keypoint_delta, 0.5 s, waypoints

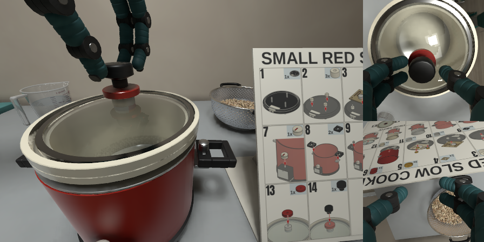R 350 -30 263, 0 100 0, -100 0 4, 40, tips 0 -29 146, 12 28 147, -12 28 146. L -75 16 173, 0 100 0, -26 0 -97, 40, tips 0 29 146, 12 -28 146, -12 -28 147. Base. Head -4 29. Camera 272, 0 48 88, 100 0 0

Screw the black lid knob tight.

R500500500t500500499i500500500m500500500 L502500501562500522436500478t500500500i500500500m500500500 B500500500
